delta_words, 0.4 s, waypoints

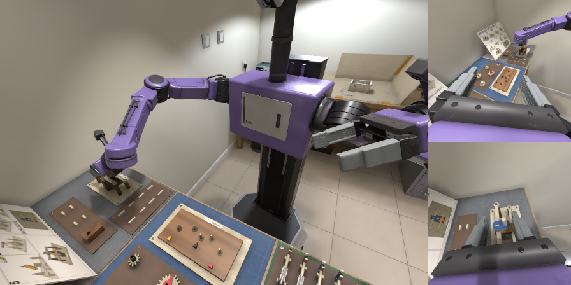R -430 433 507, -71 57 41, 50 0 87, 51. L 190 211 265, -95 32 0, 10 29 95, 94. Base. Camera 537, -4 57 82, 100 7 0

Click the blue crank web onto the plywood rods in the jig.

R right 4 up 69 away 19 tipnear 1 ccw 12 tipright 1 open 43 L right 0 B500500500
